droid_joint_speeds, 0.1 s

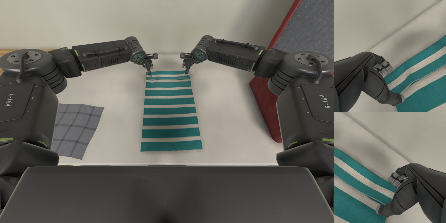R joints 86 29 -100 77 67 -50 59, 650 -99 827, -8 17 -98, 100 4 -8, 56, tips 13 5 105, 18 74 105, 3 74 105, -11 74 102, -23 76 91. L joints 87 29 -101 79 63 -53 68, 644 93 827, -7 -17 -98, -100 -4 7, 56, tips 13 -5 105, 18 -74 105, 3 -74 106, -10 -75 102, -22 -73 92. Torso joints 631. Base. Head 0 60. Camera 122 0 1284, 50 0 -87, 0 -100 0

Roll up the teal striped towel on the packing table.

[0.00, 0.00, 0.00, 0.00, 0.00, 0.00, 0.00, 0.29, 0.000, 0.000, 0.000, 0.000, 0.000, 0.000, 0.000, 0.000, 0.000, 0.000, 0.000, 0.000, 0.000, 0.000, 0.000, 0.00, -0.01, -0.01, -0.03, 0.01, 0.01, -0.02, 0.30, 0.000, 0.000, 0.000, 0.000, 0.000, 0.000, 0.000, 0.000, 0.000, 0.000, 0.000, 0.000, 0.000, 0.000, 0.000, 0.000, 0.000, 0.000, 0.00, 0.00, 0.00]
